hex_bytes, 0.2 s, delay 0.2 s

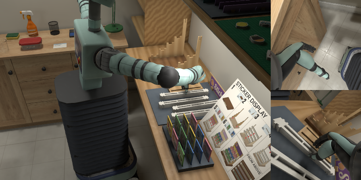R 273 930 1180, 0 100 1, -14 -1 99, 28, tips 12 19 105, 17 59 105, 4 59 105. L -324 1093 1699, -6 82 -57, -9 -57 -81, 81, tips 13 10 103, 18 -89 104, 3 -90 105. Base. Camera 1844, 0 62 79, 100 1 0

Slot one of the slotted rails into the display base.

7F47D5841800800800A7F800800800800800800800800800800800800800800800000800800800800800800800800800800800800
